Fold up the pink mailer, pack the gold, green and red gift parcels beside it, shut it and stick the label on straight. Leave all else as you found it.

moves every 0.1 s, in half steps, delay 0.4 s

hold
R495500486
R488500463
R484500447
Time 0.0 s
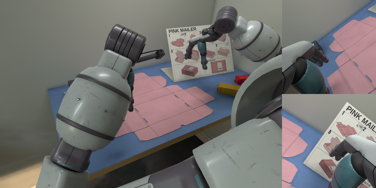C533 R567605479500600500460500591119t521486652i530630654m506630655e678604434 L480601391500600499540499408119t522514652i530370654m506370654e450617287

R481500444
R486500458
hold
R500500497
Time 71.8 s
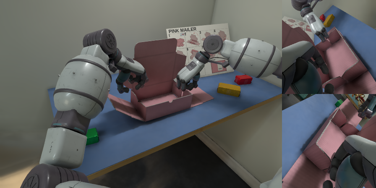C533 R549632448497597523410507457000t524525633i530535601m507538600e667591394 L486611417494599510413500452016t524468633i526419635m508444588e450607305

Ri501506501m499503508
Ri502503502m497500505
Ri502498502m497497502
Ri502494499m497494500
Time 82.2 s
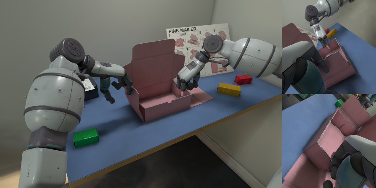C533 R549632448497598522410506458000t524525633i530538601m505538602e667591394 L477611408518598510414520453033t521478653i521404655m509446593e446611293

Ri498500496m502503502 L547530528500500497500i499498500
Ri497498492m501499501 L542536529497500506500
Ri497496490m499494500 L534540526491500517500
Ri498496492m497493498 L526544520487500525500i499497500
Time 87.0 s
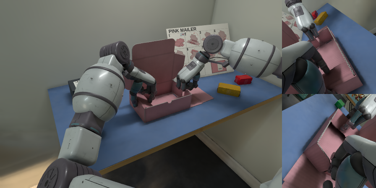C533 R549632448497598522410507458000t524525633i529535599m507537599e667591394 L499627419496600497412495452033t521479654i521406655m509446586e456611310

Ri498507502m498507502 L503520503492500515500t503467491i502514496m500500496
Ri498507502m497506506 L507520505491500514500t503470491i501508498m500500497
R503522503m497504509 L504520504492500512500i501509498m500499497
R504516504i500502503m497502507 L501520504495500510500t502480494i501510498m500499498
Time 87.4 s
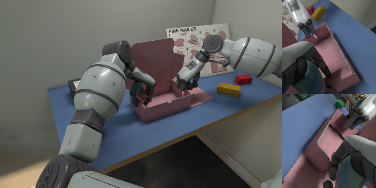C533 R549631448497598522410507458000t524525633i530538604m511541599e667591394 L497628418488599494413487453014t522470652i524426651m509446584e456609312

R503510503i501497502m498498504 L500522503494500508500t502480494i501511497m500499498
R501504504i502494499m500494500 L499524501494500508500t503478493i502512497
R498502504i502493498m502493498 L496524501t502477493i503515495
Ri502494498m503494496 L494524500497500503500
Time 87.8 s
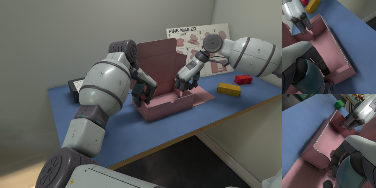C533 R549631448497598522410507458000t524525633i528544603m507546604e667591394 L497630418479597489415476453000t523456649i525431650m509445580e456607315

Ri500499500m504496494 L493524498t502476492
Ri499503501m504500494 L492526497
Rm502504499
Rm499507502 L490526495
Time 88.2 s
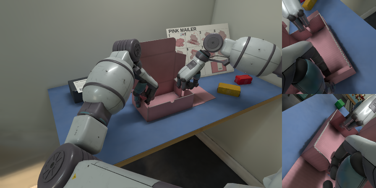C533 R550631448498598522410508458000t524525633i530537603m507540604e667591394 L497630418475596487416472454000t523457651i526433651m509445579e457606316

Rm497504504
Rm497504507
Rm497503509
Rm497503508
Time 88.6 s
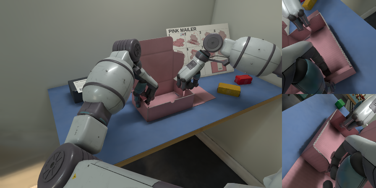C533 R550631448498597522410508458000t524525633i529539604m511541599e667590394 L497630418475596487416472454000t523456651i526433651m509445579e457606316

Rm498500506
Rm500498501
Rm503495496 L489528497
Rm503495492 L487532495499500499500
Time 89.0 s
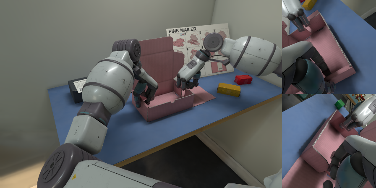C533 R550630448498597522410508458000t524525633i529539604m507544605e667590394 L497630418475596487416472454000t523456651i526432651m509445579e457606316

Rm504497490 L486538494502500493500
Rm503500493 L483542494503500492500
Rm502504498 L483544494503500492500
Rm499506505 L486536494
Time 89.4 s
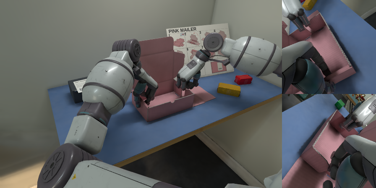C533 R550630448498597522410508458000t524525633i529539604m507541604e667590394 L497630418475596487416472454000t523456651i526432651m509445579e457606316

Rm496504508 L487534495499500499500
Rm497504510
Rm497504510
Rm498503508
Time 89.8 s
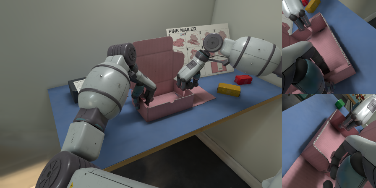C533 R550630448498597522410508458000t524525633i529539604m511542597e667590394 L496632418482598491414479453000t522456651i527432651m509444578e456609312

Rm499500505
Rm501496499
Rm503494495 L487534495499500499500t502483494i501512496m500500501
Rm503495492 L487530495502500493500t500494499i500504499
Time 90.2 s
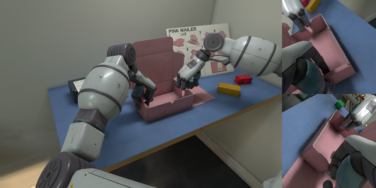C533 R550630448498597522410508458000t524525633i529539604m506546607e667590394 L496632418481598490414479453000t522456651i527432651m509444578e456609313

Rm504497490 L486524494506500486500t500501500i501500500
Rm502500494 L483512494509500481500i500499500m500501501
Rm500503499 L486496494511500476500t500499499m500501502
Ri500501500m498503505 L489484497511500474500t500498499i499498500
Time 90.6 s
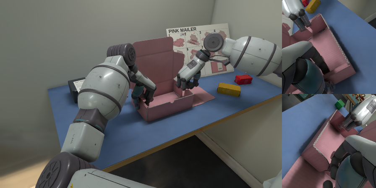C533 R550630448498597522410508458000t524525633i529539604m508540604e667590394 L496633418482598491414480453000t522456651i526432651m509443578e456609312

Rm498502506 L492478497511500474500i500499500
Ri499502500m498502506 L494482497514500474500
Ri500501500m498503507 L494492497516500472500
R500504500i500499500m498503507 L494506497511500476500
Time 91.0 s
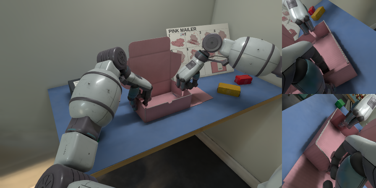C533 R549631448498598522410508458000t524525633i529539603m510540597e667590394 L494632417495600498412495452003t521461652i526431651m509443578e454612307

L496518498508500485500t500498499
Rm500501502 L499524501503500494500t501498499i500501500
Rm502500498 L501528501499500501500
Rm503499494 L503532503497500506500
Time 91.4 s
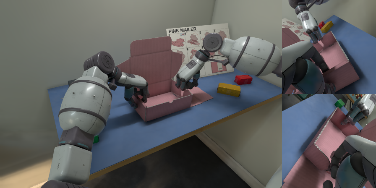C533 R549630448498597522410508458000t524525633i529541603m507543604e667590394 L494629417515599508413517453002t522459652i526430651m509444578e454617301

Ri500501501m503498492 L503540503495500507500t500498500
Rm501498496 L501538501t500497500
Ri501502501m499499501 L500538500i500501500m500501503
Ri501502502 L500536500494500500500t500496499
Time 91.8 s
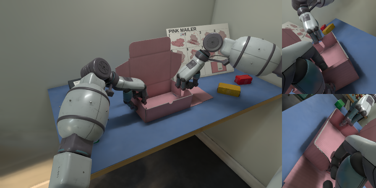C533 R549630448498597522410508458000t524525633i529539603m508543605e667590394 L494631417518598510414521453002t522459651i526430651m509443577e455620298

Rm499501502 Lm500501504
Ri500500502 Lt500495499
Ri499499501 Lm500501505
Ri498498500m500500501
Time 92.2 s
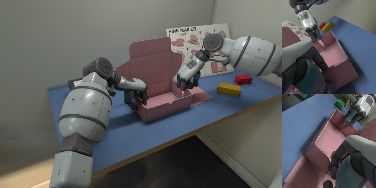C533 R550630448498598522410508458000t524525633i529540603m509541601e667590394 L494632417515598510413518453002t522460652i526431651m509443576e455619299

Ri497498498 Lm500502505
Lt500495498m500502505
Ri500500498 Li500501499m500502506
Ri502501499
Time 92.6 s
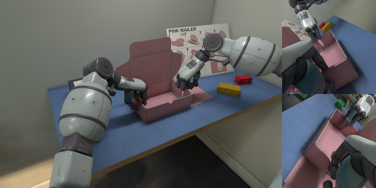C533 R549630448498598522410508458000t524525633i529540604m508542602e667590394 L494632417515598510413518453002t522459652i526431651m509443576e455619299

Ri503503500
Ri502502501 L500534500494500500500t500497499i500499500
Ri501501502 L500524500491500502500t500505500i499490502m500503510
Ri500500503 L500514500491498505500t500511501i497481503m500502516
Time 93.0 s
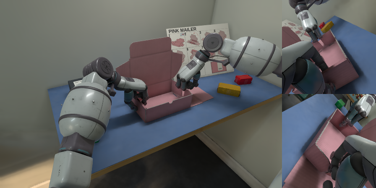C533 R549631448498598522410508458000t524525633i528539602m508542603e667590394 L494632417515598510414518453001t522459651i526432651m509444576e455619299

Ri499499504 L501506501491498508500t500515502i497481503
R503494503i498499504 L503502500491498508500i497489502m499497520
R511470506497500500500i498499502 L504506502491500508500m499496517
R528452513490500501500i499500498 L504510502492500510500i499499500m499496515
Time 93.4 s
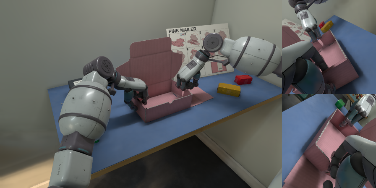C533 R549630448498598522410508458000t524525633i530540603m508542603e667590394 L494631417513599509414515452008t522463651i525422653m509447581e454618299

R558464523479500503500i501500497 L504514502492500510500i500499500m499495512
R582494531471500504500 L504518502491500511500m499496511
R590518537470500503500i501500499e524500494 L505524506489500512500
R582536537474500502500e519502494 L511528509488502514500
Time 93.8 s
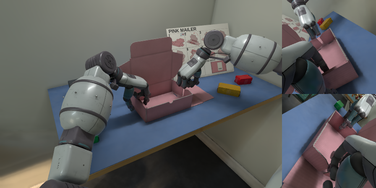C533 R552624449498598519410507458000t524525633i527539606m508542603e668588395 L494629416507600505413508451026t522474653i522410655m509446595e454616301

R568562533e515516489 L514530509488502514500m500497508
R548576526494500500500e511524488 L512532508487500515500m500497507
R525554515 L510536508487500515500m500497507
L510538508488500514500m500496508
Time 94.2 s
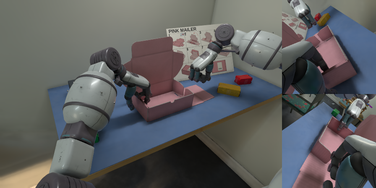C533 R567625454496600502410497457000t524525633i529539604m508542603e672588394 L494629416500600502413501450026t522475653i522410655m508447596e454614303

L508546506488500511500m499495509
L508554506m499494509
L510562505491502505500
L506564503491502505500
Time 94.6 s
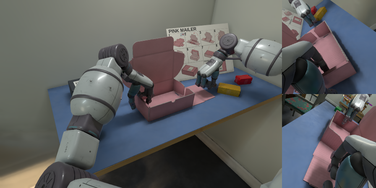C533 R576636458495600497410494457000t524525633i529539604m508542603e674591392 L496630418491600497413491451025t522475653i522410655m509449592e455611308

L501558501m499493515
Li499497501m500499500
Lt499497500m500503495
Lt499496500i498496501m501504494
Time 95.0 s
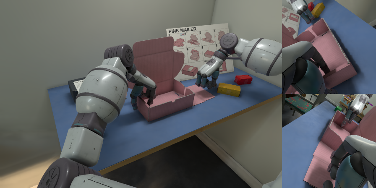C533 R577635457495600498410495457000t524525633i529539604m508542603e674591392 L498634418487599494414486451027t522475653i522409655m508445594e456611311

hold
Li499495501
R497504503 Lt500496499m500500499
Lt500495499i499494501
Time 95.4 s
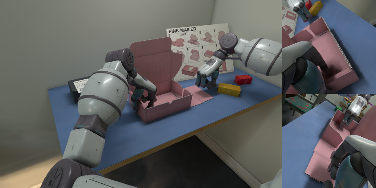C533 R576635457495600498410495457000t524525633i529539604m508542603e674591392 L498636419488599493413486452028t521477653i522412654m508445596e457612311

hold
R498506504 Li498494502
Li498494502
Li498493502
R498512504 L496526501
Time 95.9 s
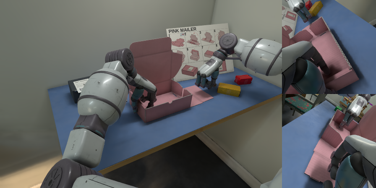C533 R576635457495600498410495457000t524525633i529539604m508542603e674591392 L498636419488599493413487452027t521476653i522411654m509445593e457612311

R500524506 L496528501t500495500i498492501
R501534504
R500536503 Li498491501
R494528503
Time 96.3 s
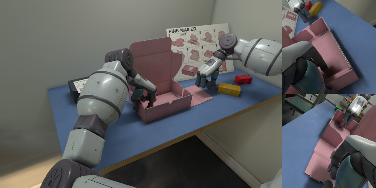C533 R576636458495600498410495457000t524525633i529539604m508542603e674591392 L498636418489599493413487452027t521475653i522412655m509445593e457612310

R489514499
R486508496 Lt500495499i498490500
R483508496
R483508496
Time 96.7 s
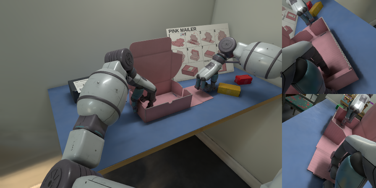C533 R576641458495600497410495457000t524525633i529539604m508542603e673594391 L498636418489599494413487452026t521475654i522411655m509445593e457612310

R483508496
R486510496 Li498490501
hold
R489510497499500501500
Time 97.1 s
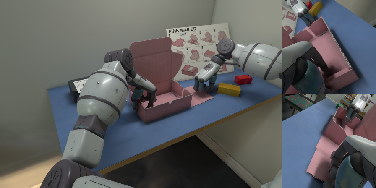C533 R574642457496600498410495457000t524525633i529539604m508542603e672594391 L498636418489599493413487452026t521474653i522410654m509445593e457612310

hold
Lt501495499
R487506498 Li498489502
R486498496
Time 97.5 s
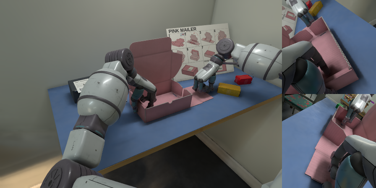C533 R573641456496600498410495458000t524522634i529539604m508542603e672594391 L498636418488599493413487452026t521475653i522411654m509445593e457612310

R485490498 Li498488502
R485484498
R485482495e501488504
R485482495
R482482495 Li497487501
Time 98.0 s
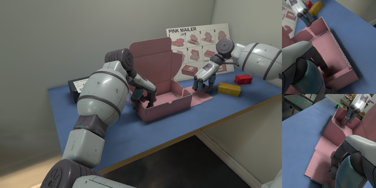C533 R573641456496600498410495458000t524521635i529539604m508542603e672594391 L498636418489599493413487452026t521475653i522411655m509445593e457612310

R480480493 Li497486501
R476478492
R472478490 L497528503
R469478490
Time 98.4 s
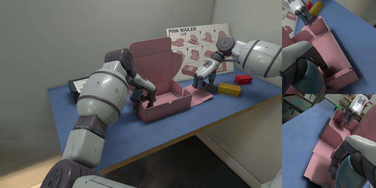C533 R572637456495600498409495458000t524520636i529539604m508542603e672592392 L498636418489599493413487452026t521475653i522411655m509445593e457612310

R468480489 Li497485501
R472490490
Lt500496500
Lt501496500
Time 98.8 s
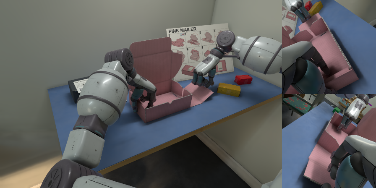C533 R570631455496600498409495458000t524520636i529539604m508542603e672590393 L498636418489599493413487452026t521475653i522411655m509445593e457612310

Lt501497500i498486500
hold
hold
R508516509 Lt500497500
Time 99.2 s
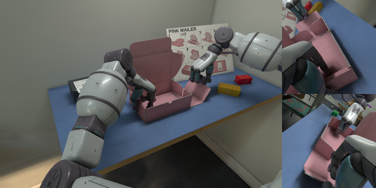C533 R566626453496600498410495458000t524524634i529539604m508542603e670589394 L498636418489599494413487452025t521473653i522410655m509445593e457612310

R529528520497500503500 L498526504t500498500
R543544526495500507500
R545556526495500513500e522522485 Li497487501
R523552517495500513500 Lt500499500
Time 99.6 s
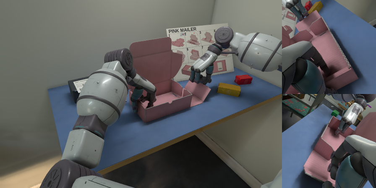C533 R567627453496600498410495457000t524524634i529539604m508542603e670589394 L498636418489599493413487452026t522473653i522409654m509445593e457612310

R493542501
R478516493494500511500
R486490496489500524500
R482472495486500529500 Lt500499500
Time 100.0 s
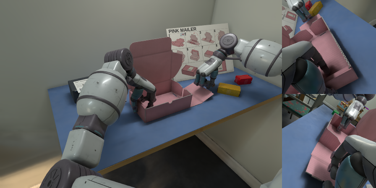C533 R575636457489599495410488458000t524525633i529539604m508542603e673593392 L497636418488599493413487452026t522473653i522409654m509445593e457612310

R464470487487500525500
R446466479494500514500e487506501
R439458474500500500500e487488509 Lt500499499
R438454473505500487500e482472516
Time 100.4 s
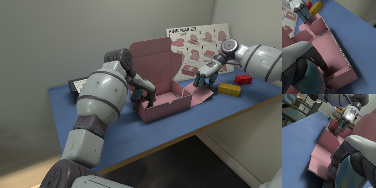C533 R571635455474596488413472459000t524525633i529539604m508542603e673598389 L498636418488599493413487452026t521474654i522409655m509445593e457612310

R436458471507500480500e475464523
R428464468510500478500i500499499
R421474464510500478500i500497497
R422484465509498481500i499494495 Li497484501
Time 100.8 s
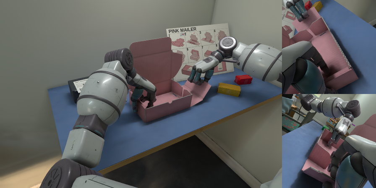C533 R561627450471595487414468460000t524523634i529540604m508542603e671598390 L498636418488599493413487452026t521475653i522410655m509445593e457612311

R435500470506498483500i499494496
R476516492504500486500i499493498m499499500
R530512521505502490500 Lt500498500
R551488532503500494500e528478501 Lt500500501
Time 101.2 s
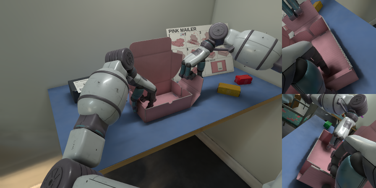C533 R549616444488599495410487458003t524519635i529542604m508543602e665589395 L498636418488599493413486452027t521475653i522411655m509445593e457612311

R543456526i501506503m501500500e521466505
R530432521499500499500e512460508
R527432518500500497500i501506503e510462508
R520454517i500501501
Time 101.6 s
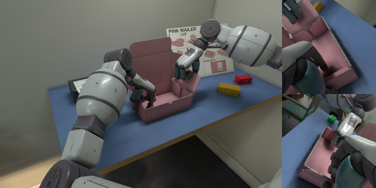C533 R550616444499600500410499457000t524524634i528535601m507541602e662584397 L498636418489599493413487452026t521474653i522409655m509445593e457612310

Ri500499500
R501504507
Lt500500499
hold
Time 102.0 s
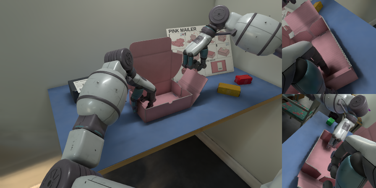C533 R555603447500600501410500457000t524525633i529541604m508542602e664578398 L498636418489599493413487452027t521475654i522409655m509445593e457612310

hold
Ri500500501
Rt501497506i501506520m500502499
Rt501485516i500534546m500504498
Rt499472519i498571548m500509493
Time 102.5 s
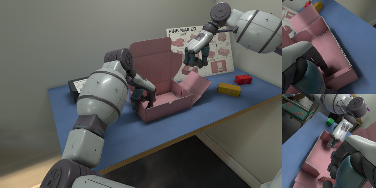C533 R556602447500600500410500457000t524525633i529540604m508542602e664576399 L498636418489599493413487452027t521475653i522410655m509445593e457612310

Rt497467511i494578525m500510493 Li497485500
Rt498477502i493554502
Rt498489499i494524495m500504498
Rt499496499
Rm500501499 Lt500500501
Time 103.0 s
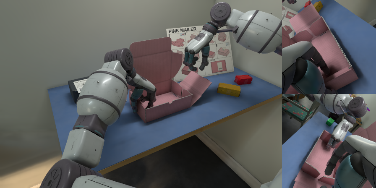C533 R556602447500600500410500457046t524504652i528592657m508548597e664576399 L498636418489599493413487452027t521475653i522410655m509445593e457612310

Li497487501
Lt500496500i499500501m500500499
Lt501491498i501507499m500501496
R508506509499500501500t500507502i500490502 Li501507499
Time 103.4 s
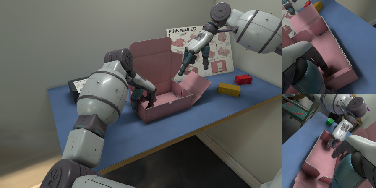C533 R556602447500600500410500457085t522486652i522629653m508554593e664576399 L498636418488599493413487452027t521475653i522409654m509445593e457612310

R525510515498500504500t500510502i500486502 Lt500493499i500504500m500500496
R537512520495500507500t500512501i500485501 Lt500493499i500503500m500500496
R540512523495500507500t500510500i500488500 Lt500492499i500504500m500500496
R540514523495500507500i500490500 Lt500492499i500503500m500500496
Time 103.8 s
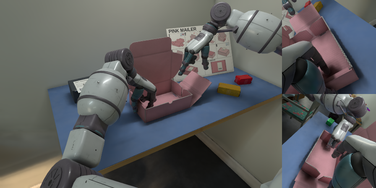C533 R556602448500600500410500457085t522486652i521630653m508554593e664576399 L498636419489599493413487452026t521475653i522411654m509446592e457612311

R540514523495502507500i500490500 Lt500493499i500502500m500500496
R540512523495502507500t500487498i500489500e527504491 Lt500494499
R540514523497500506500i500489500 Li500501500m500499498
R540514523497500506500t500507500i500498500
